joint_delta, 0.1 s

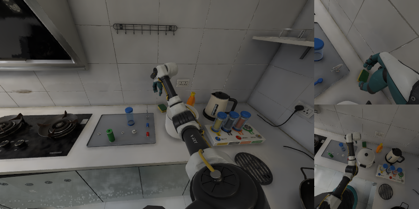R joints 54 43 70 32 -88 -2, 562 -579 1068, 0 0 -100, 96 -27 0, 43, tips 15 18 124, 24 76 126, 6 76 125, -10 40 66, -21 39 59. Torso joints 347. Base. Head -45 34. Camera 74 -68 1465, 56 -59 -58, -71 -71 2

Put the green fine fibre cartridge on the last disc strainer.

R498502502502501501499t500500500i500500500m500500500l500500499 B496526563 E500500
